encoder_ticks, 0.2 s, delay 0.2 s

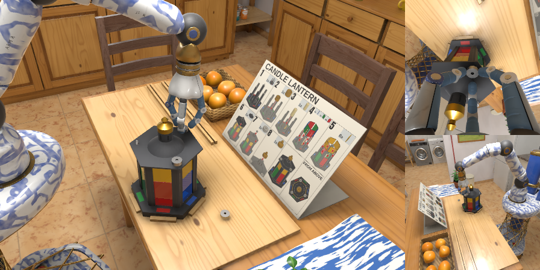R joints 25 30 -17 88 3 69 47, 422 -308 214, -13 -1 -99, 1 -100 1, 27, tips 0 -22 147, 18 10 146, -19 11 146. Torso joints 500. Base. Camera -147 -806 763, 63 48 -61, 62 -78 3
2337,2387,1853,3050,2084,2828,2585,27,0,-22,147,18,10,146,-19,11,146,500,0,0,2048

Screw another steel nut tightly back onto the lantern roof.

2421,2378,1971,3050,2026,2827,2052,27,0,-22,147,19,11,146,-19,11,146,500,0,0,2048
